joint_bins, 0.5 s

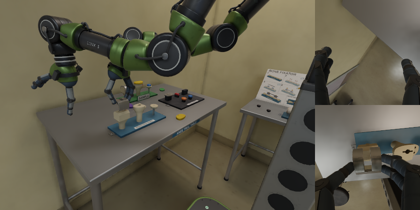R joints -48 32 59 28 -64 132, 465 279 1000, 0 -2 -100, 1 -100 2, 45, tips 0 -31 145, 12 31 147, -12 31 147. L joints 28 17 86 0 -109 0, 572 488 1018, 49 27 -83, -73 -40 -56, 126, tips 0 75 145, 12 -74 147, -12 -74 147. Torso joints 808. Base. Camera -66 633 1240, 62 -68 -38, -72 -69 6

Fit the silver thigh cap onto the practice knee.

128 127 125 128 133 127 62 128 128 128 128 128 128 128 128 128 128 128 128 128 128 128 255 128 128 128 128 128 128 128 128 128 128 128 128 128
